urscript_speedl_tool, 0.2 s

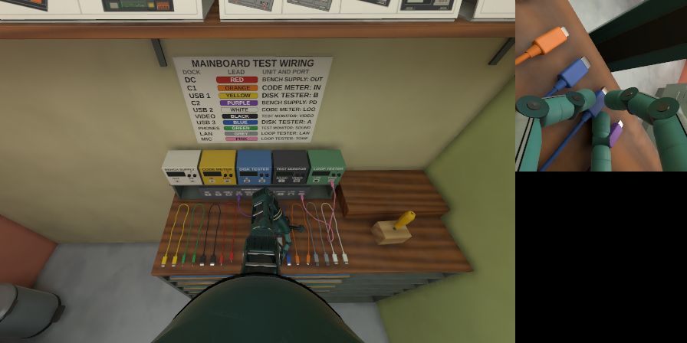R 81 818 256, 0 63 -78, -87 -39 -32, 14, tips 0 -16 151, 11 6 151, -15 9 152. Base. Head 0 50. Camera 837, 0 77 64, 100 0 0

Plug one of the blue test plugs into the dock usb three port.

speedl(in_tool([0.000, 0.000, 0.000, 0.00, 0.00, 0.00]), a=5)
rq_move(255)
set_thumb([0.000, 0.000, 0.000])
set_index([0.000, 0.000, 0.000])
set_middle([0.000, 0.000, 0.000])
set_base([0.000, 0.000, 0.00])
set_head([0.00, 0.00])
